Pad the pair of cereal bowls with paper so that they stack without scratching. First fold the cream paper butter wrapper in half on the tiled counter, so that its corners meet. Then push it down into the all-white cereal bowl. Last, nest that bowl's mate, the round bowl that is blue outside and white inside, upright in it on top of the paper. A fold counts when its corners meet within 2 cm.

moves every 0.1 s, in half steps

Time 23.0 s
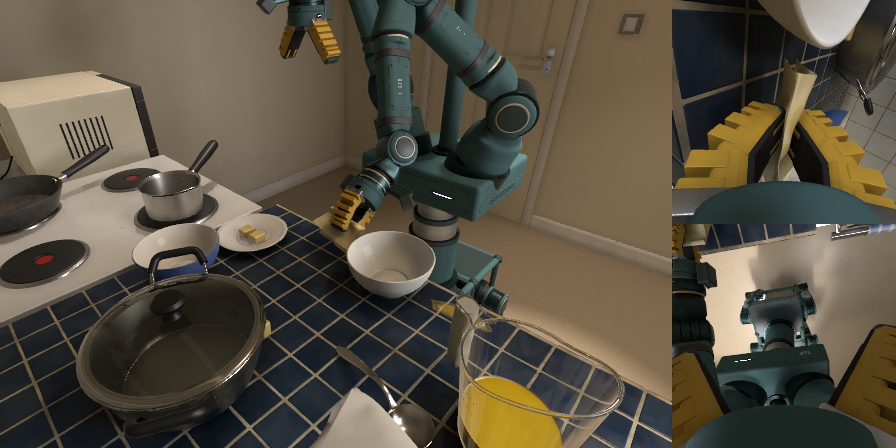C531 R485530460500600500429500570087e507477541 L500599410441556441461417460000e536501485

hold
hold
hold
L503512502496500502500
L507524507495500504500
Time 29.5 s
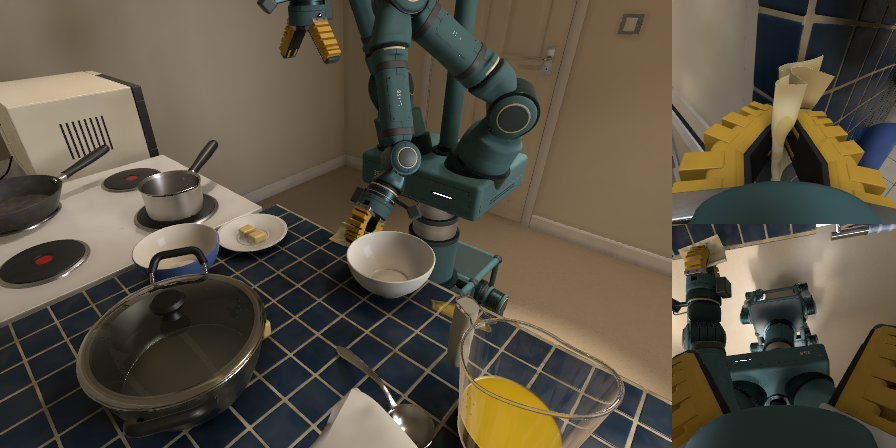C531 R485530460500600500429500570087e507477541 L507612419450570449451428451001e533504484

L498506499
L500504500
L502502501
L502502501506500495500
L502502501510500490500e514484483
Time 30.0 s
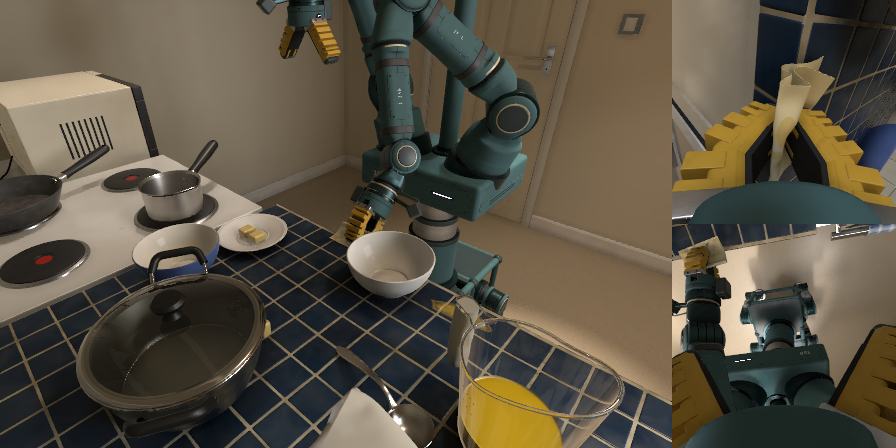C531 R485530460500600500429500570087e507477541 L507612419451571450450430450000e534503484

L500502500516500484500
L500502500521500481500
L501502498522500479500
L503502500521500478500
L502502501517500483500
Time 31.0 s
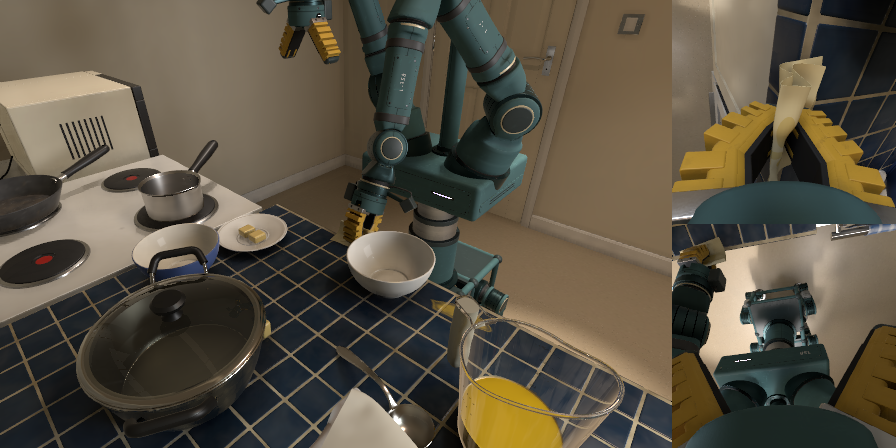C531 R485530460500600500429500570087e507477541 L507612419468589467438454437000e546493466

L503504502500500500514
L507506505496500502517
L507508505494500505500
L502508504491500509521
L500506500490500510500
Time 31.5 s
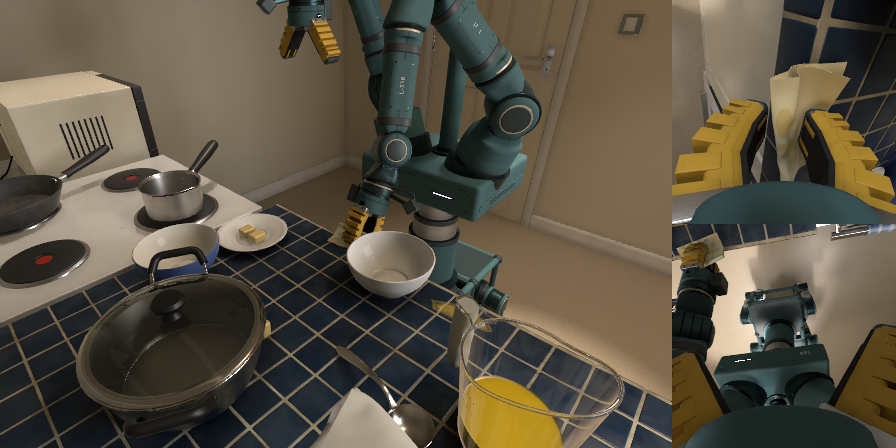C531 R485530460500600500429500570087e507477541 L508613420464586463440448439027e543495470

L498506499490500510504e471522538
L498506496489500509500
L495504494489500509500
L495504497493500507500
L498504499497500505500
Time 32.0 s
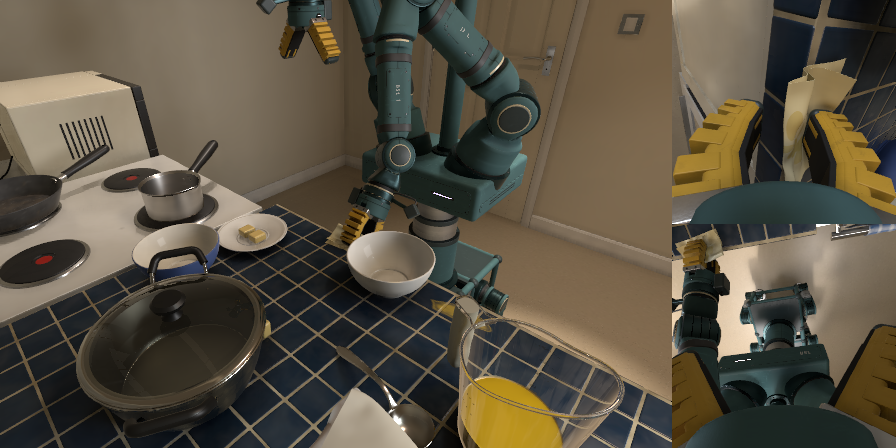C531 R485530460500600500429500570087e507477541 L507614419457579457444439444033e537500478

L500498500495500504500
L502488501494500505503
L504480505493500507503
L507474507493500507500
L509474509493500507500
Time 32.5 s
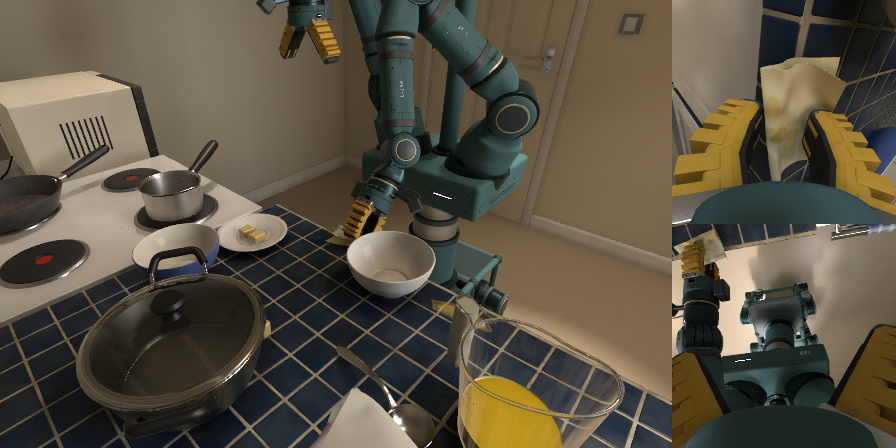C531 R485530460500600500429500570087e507477541 L509609420453574452448433447035e537500483

L505478506493500507500
L503488502
hold
hold
hold
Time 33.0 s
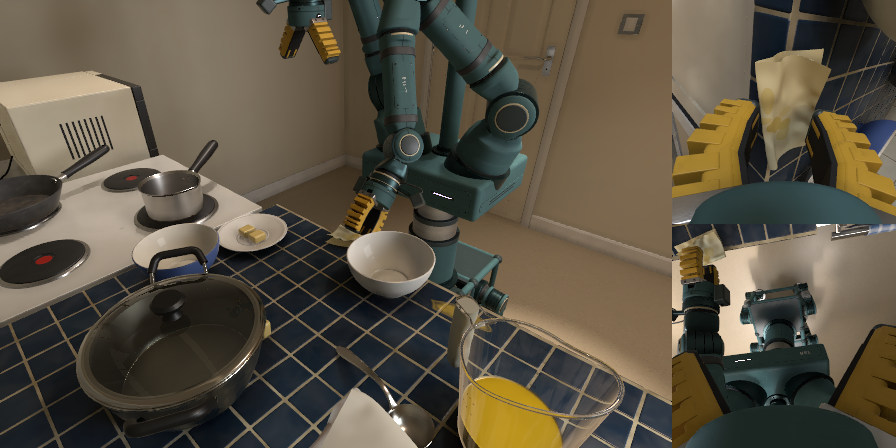C531 R485530460500600500429500570087e507477541 L509607421451572450450430449037e538499487

hold
hold
hold
L502504504500486500500
L501508508500474500500
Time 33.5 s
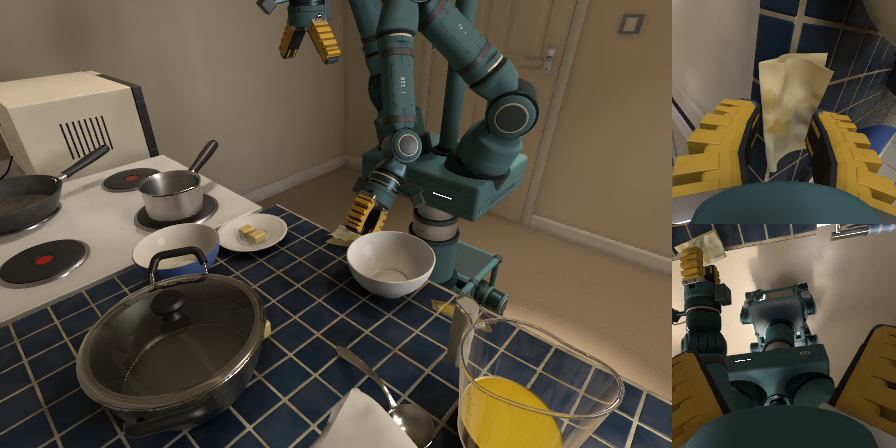C531 R485530460500600500429500570087e507477541 L509608421455572447453430446037e538499488

L497514508499476502500
L497522500498484503496e472538536
L500526497499492502500e472536522
L498524499e479526505
L498520499500498500490e485518497
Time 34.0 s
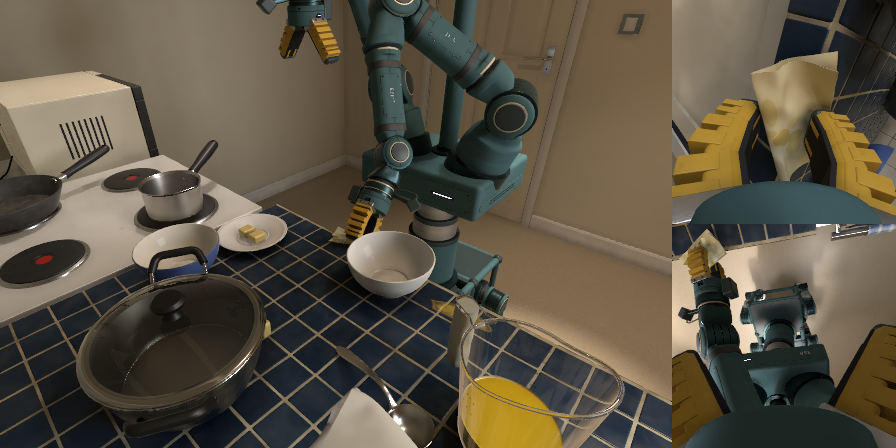C531 R485530460500600500429500570087e507477541 L509613422460571442460429442035e532507496

L498516496e488514496
L495508494e493508495
L495504494500500500490e497502493
L493502493
L494502491501502498488
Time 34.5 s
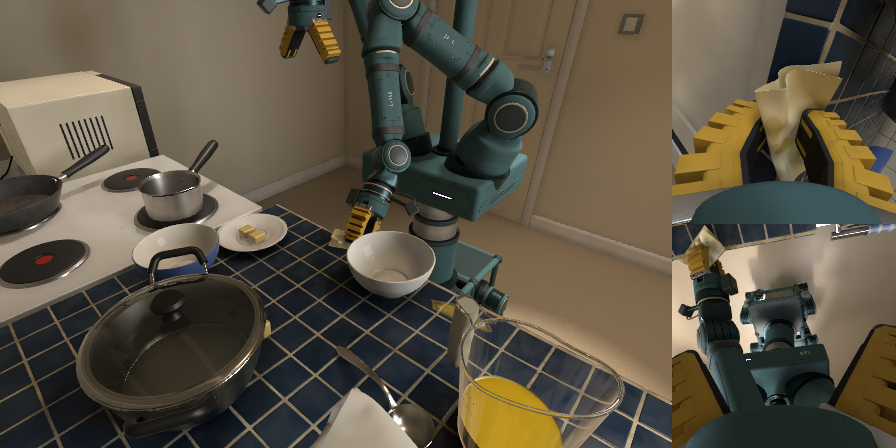C531 R485530460500600500429500570087e507477541 L508614420459570441461429442022e530509495

L494500491
L497504493501500498493
L498502496501500498493
hold
L501504498
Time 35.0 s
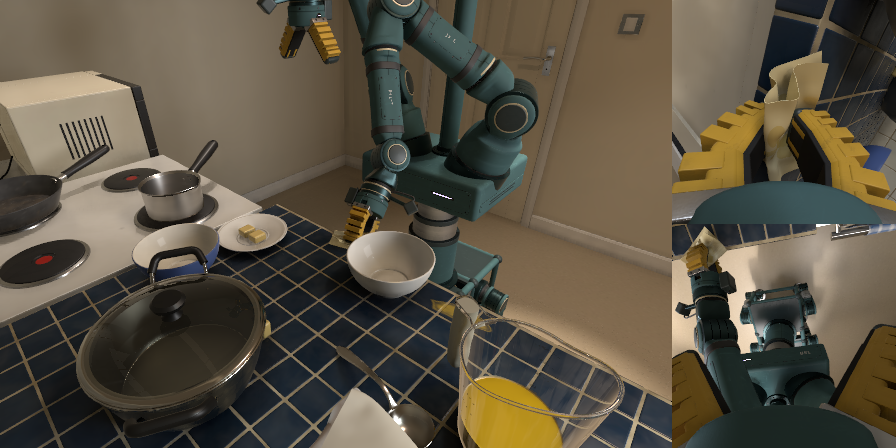C531 R485530460500600500429500570087e507477541 L507613419459570441460429442007e531508493

L502502501
L503500502
L505498503
L507496505501506498500
L507492507504512498500
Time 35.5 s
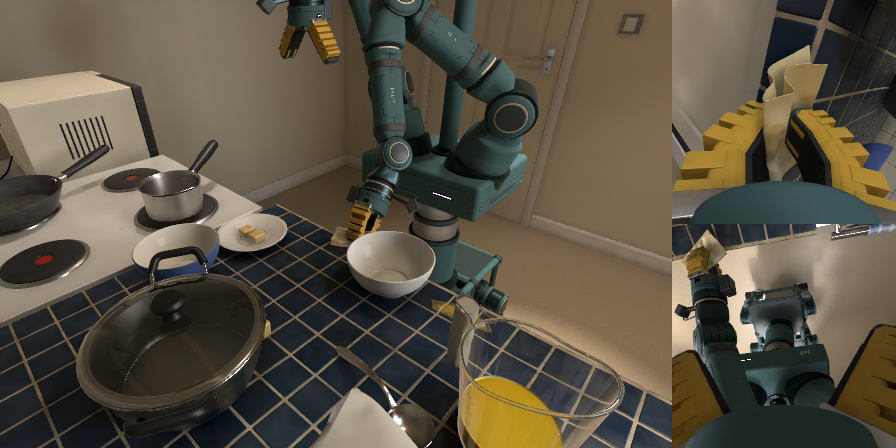C531 R485530460500600500429500570087e507477541 L508612420458571443458429443006e532506493

L514490512505520496500
L520488514507526493500
L520492514515518486500
L515496513522508479494e549450441
L512500514527502475500e552454434
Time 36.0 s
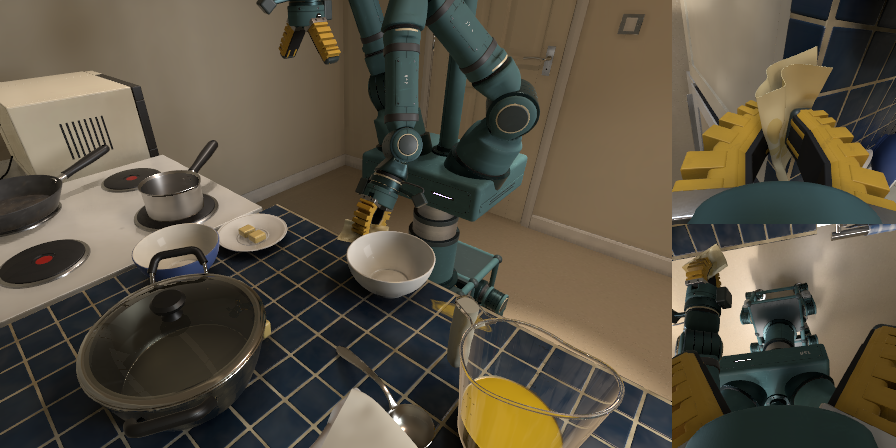C531 R485530460500600500429500570087e507477541 L512610424458580457444440443006e541495482

L510500510522500479500
L507500505512500489500
hold
hold
hold
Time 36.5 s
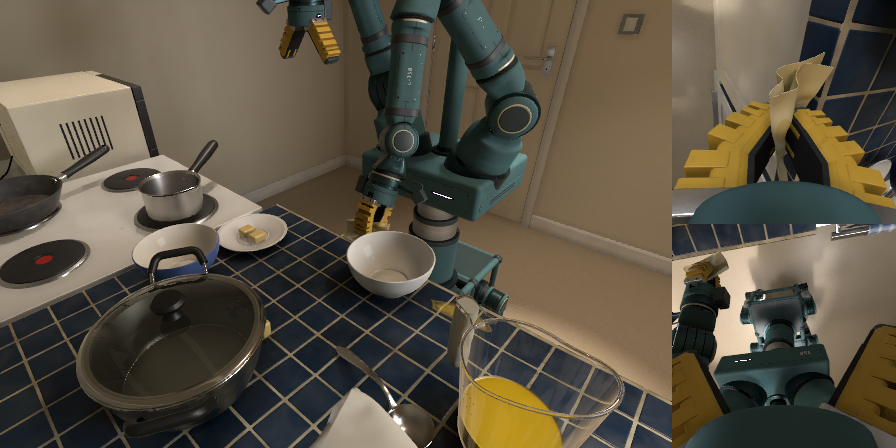C531 R485530460500600500429500570087e507477541 L513610425466588466438452437000e547491473

hold
hold
L502500501502500497500
L502500504505500493500
L504502505515500486500
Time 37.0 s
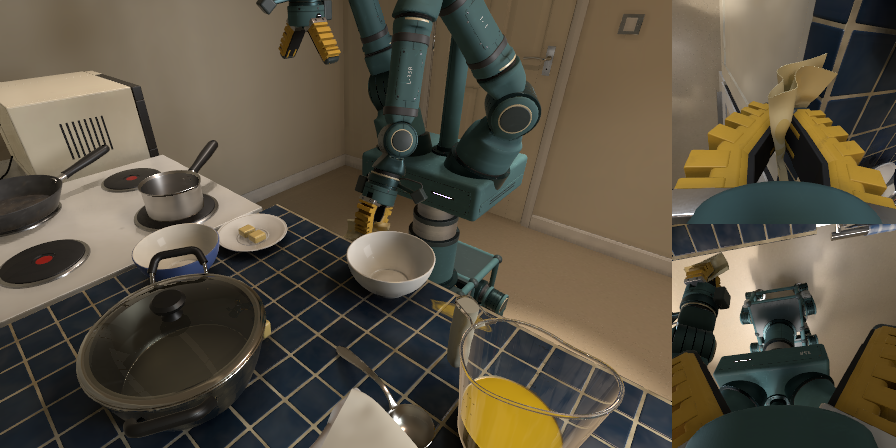C531 R485530460500600500429500570087e507477541 L514610425468589467437455437000e548490472

L503504502522500479500
L501504498525500476500
L500504497526502474500
L498504499525502476500
L498504496523500477500
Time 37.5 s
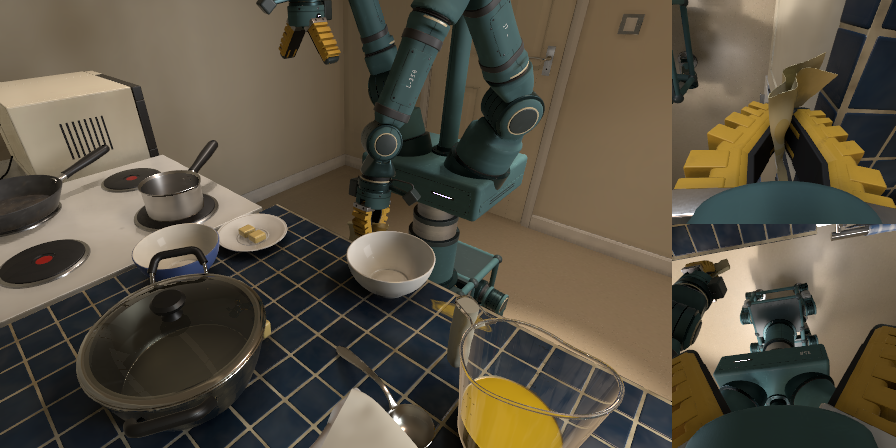C531 R485530460500600500429500570087e507477541 L514611425488598487430483430000e558490449

L498502499520500482500
L498502499512500489500
L500502500506500495500
hold
hold
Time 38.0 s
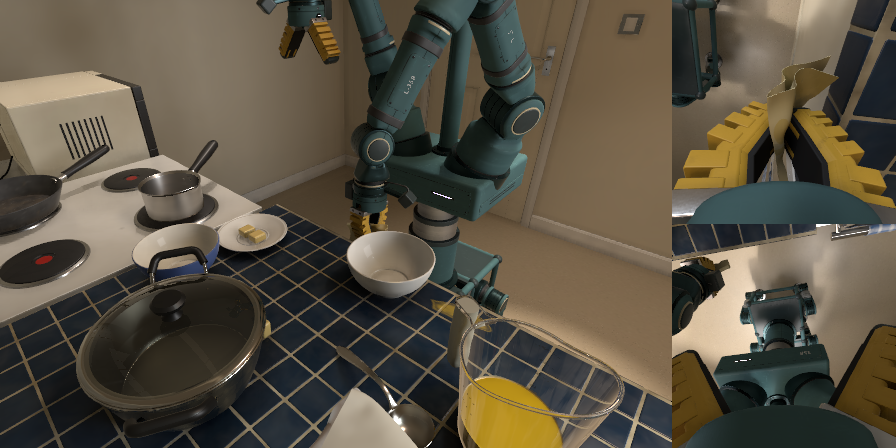C531 R485530460500600500429500570087e507477541 L514612425498600497430496429000e559493442

hold
hold
hold
hold
hold
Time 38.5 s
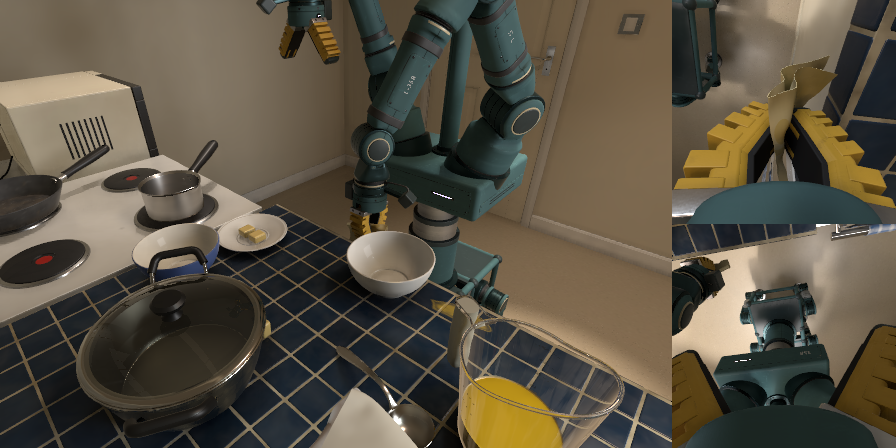C531 R485530460500600500429500570087e507477541 L514612425498600497430496429000e559493442

hold
hold
hold
hold
hold
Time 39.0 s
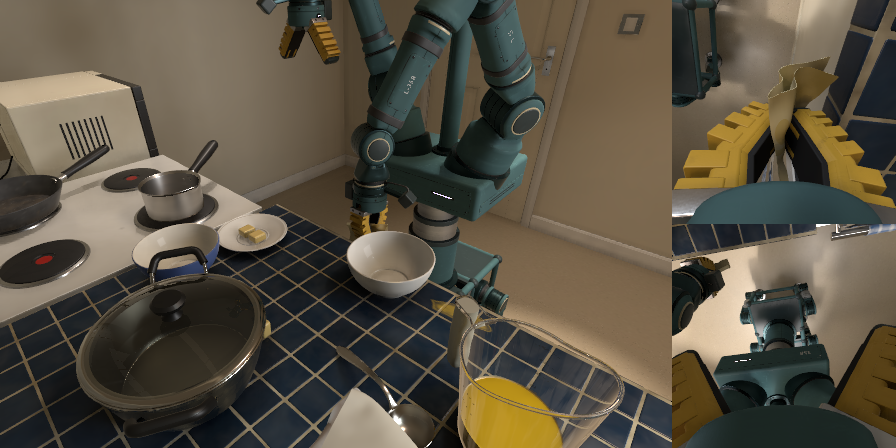C531 R485530460500600500429500570087e507477541 L514612425497600497430496429000e559493442

hold
hold
hold
hold
hold
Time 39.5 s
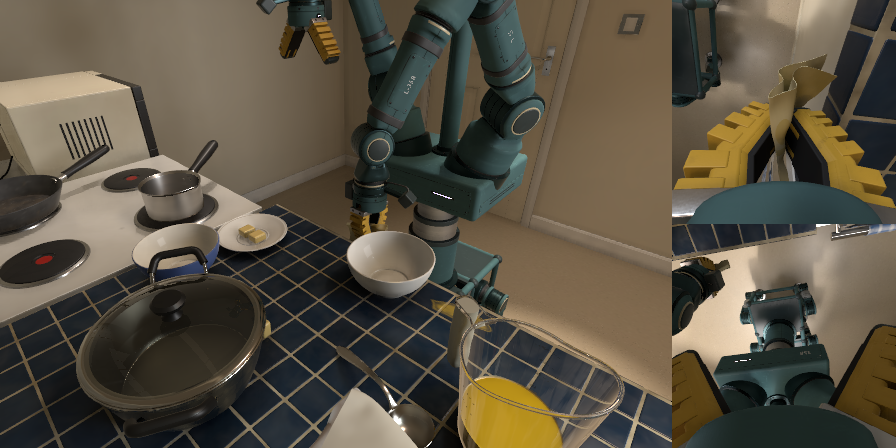C531 R485530460500600500429500570087e507477541 L514612425497600497430496429000e559493442

hold
hold
hold
hold
hold
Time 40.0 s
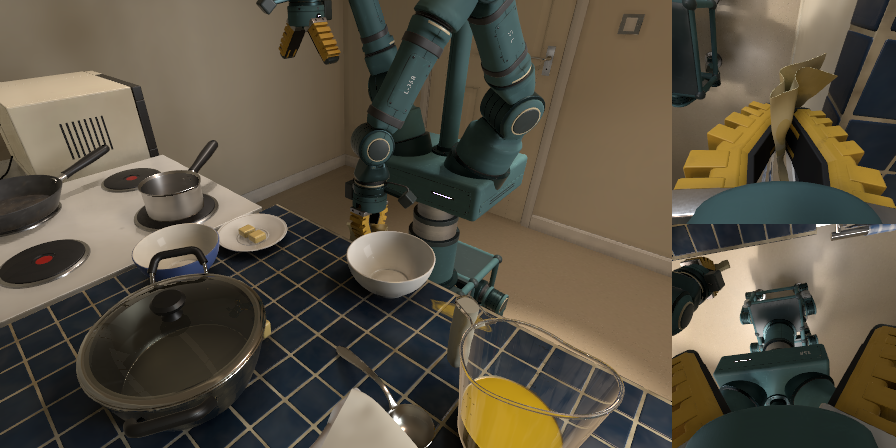C531 R485530460500600500429500570087e507477541 L514612425497600497430496429000e559493442

hold
hold
hold
hold
hold
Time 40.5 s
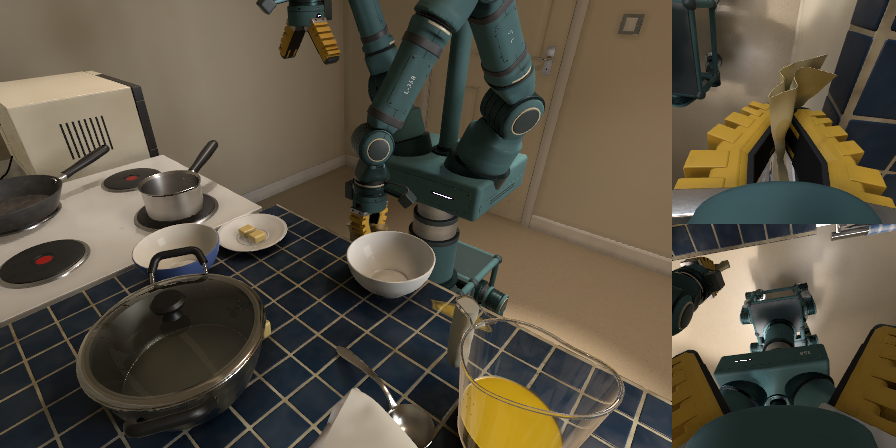C531 R485530460500600500429500570087e507477541 L514612425497600497430496429000e559493442

hold
hold
hold
hold
hold
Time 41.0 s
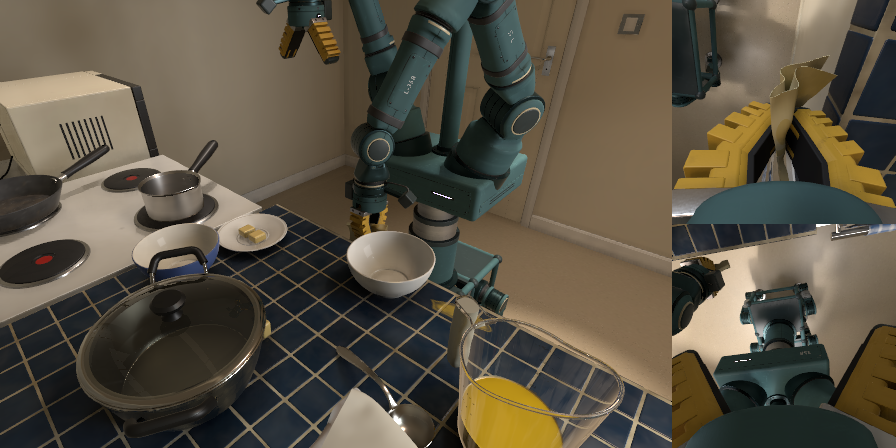C531 R485530460500600500429500570087e507477541 L514612425497600497430496429000e559493442

hold
hold
hold
hold
hold
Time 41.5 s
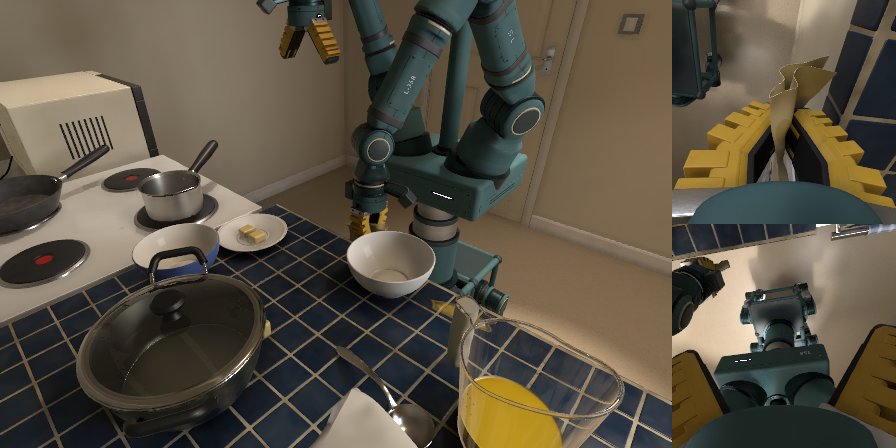C531 R485530460500600500429500570087e507477541 L514612425497600497430496429000e559493442

hold
hold
hold
hold
hold
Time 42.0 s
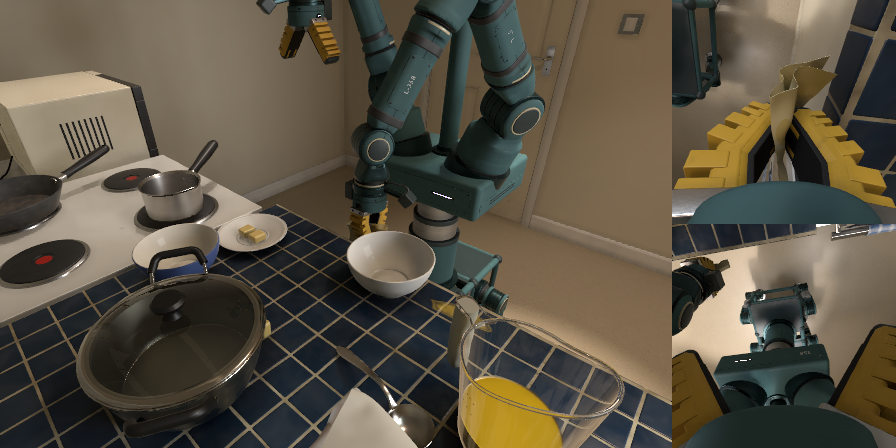C531 R485530460500600500429500570087e507477541 L514612425497600497430496429000e559493442

hold
hold
hold
hold
hold
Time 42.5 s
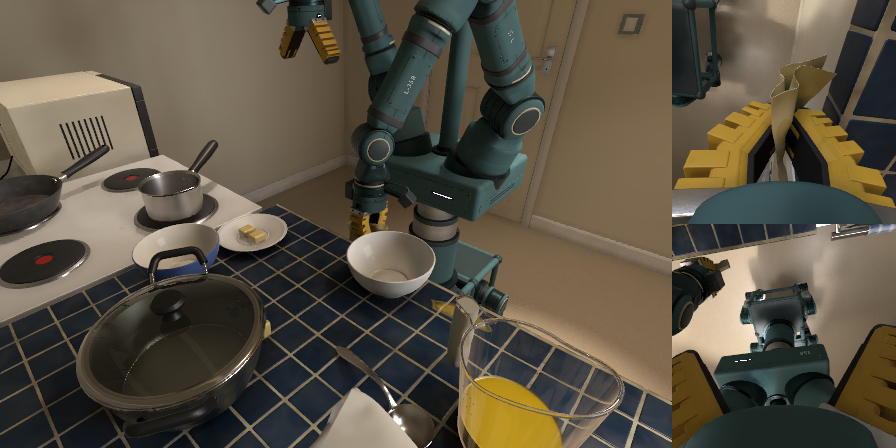C531 R485530460500600500429500570087e507477541 L514612425497600497430496429000e559493442

hold
hold
hold
hold
hold
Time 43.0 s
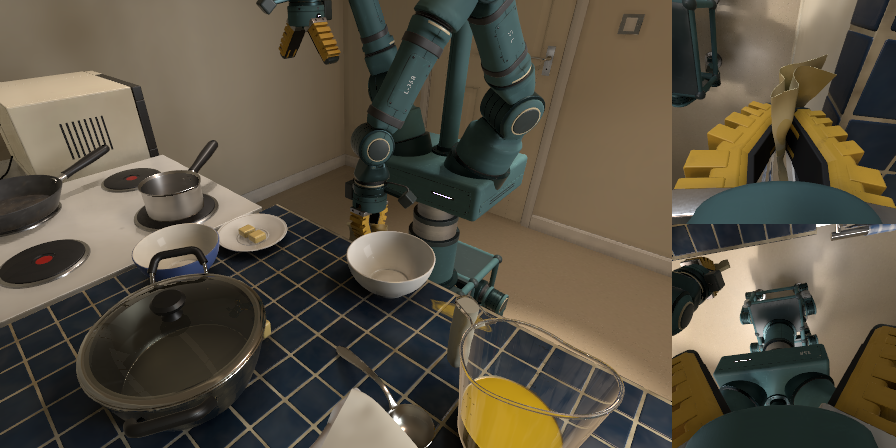C531 R485530460500600500429500570087e507477541 L514612425497600497430496429000e559493442

hold
hold
hold
hold
hold
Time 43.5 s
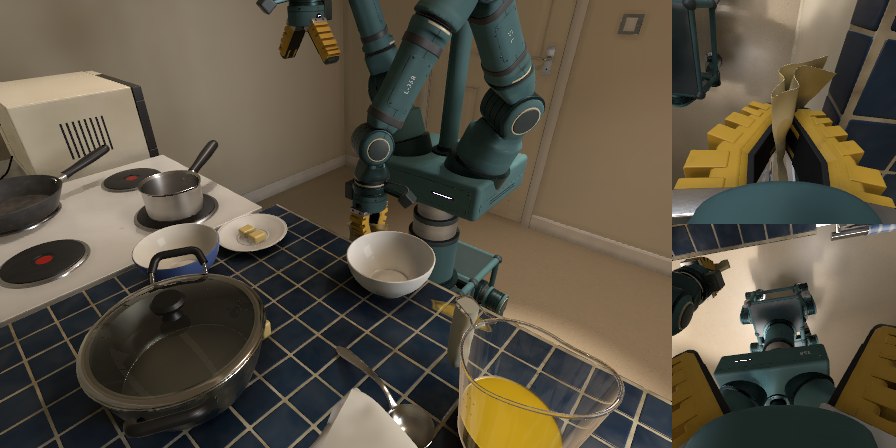C531 R485530460500600500429500570087e507477541 L514612425497600497430496429000e559493442

hold
hold
hold
L499500502506504499500
L499500504510508497500
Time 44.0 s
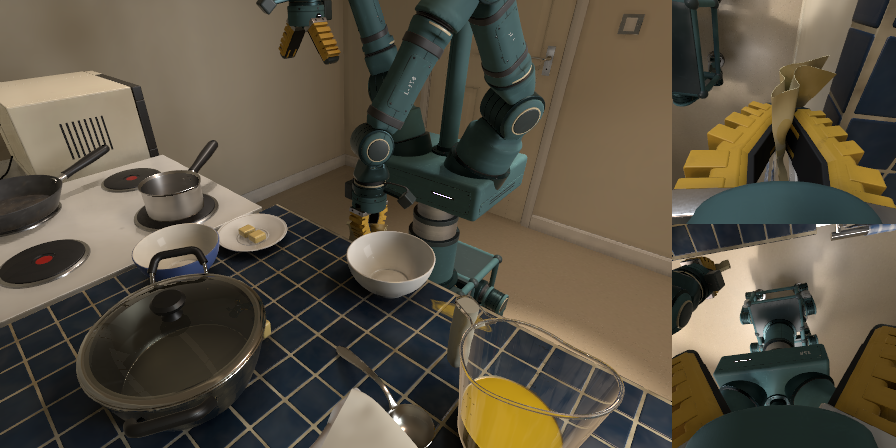C531 R485530460500600500429500570087e507477541 L513612425498600500428498430000e560493441

L499502504516514494500
L499502509522520493500e519524449
L499502509527522492500e518528444
L499502509529522494500
L499502509529524494500
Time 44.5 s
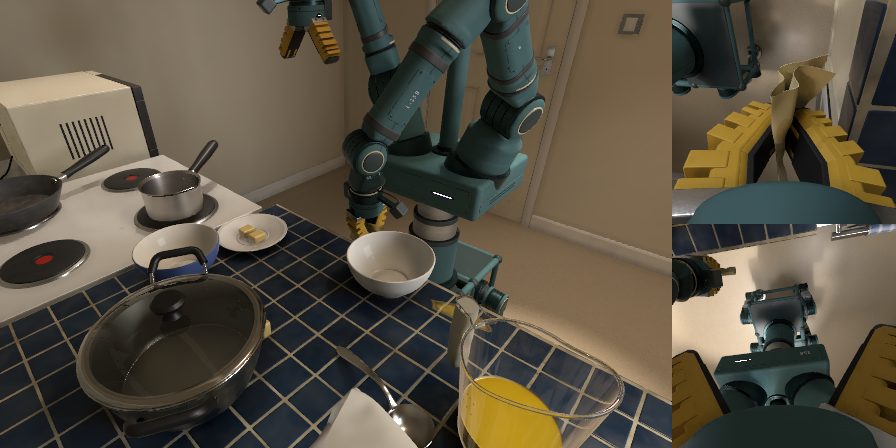C531 R485530460500600500429500570087e507477541 L513612427505598518418514444000e563499430

L499502509530524492500
L499500509529522491500
L497502508525520493500
L498500506521516495500
L498500503515512496500
